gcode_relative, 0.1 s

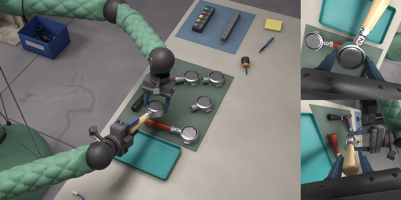R 906 120 163, -1 94 -34, -11 34 93, 39. L 905 257 126, 0 -21 -98, -98 -19 4, 69. Camera 1434 -529 1291, -37 53 -77, 84 54 -3

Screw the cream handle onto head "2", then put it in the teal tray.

T1 G91 G1 X0.0 Y0.1 Z0.0 A-0.5 B-12.2 C4.5 S39.0
T2 G91 G1 X0.0 Y0.1 Z0.0 A0.0 B0.0 C0.0 S59.0
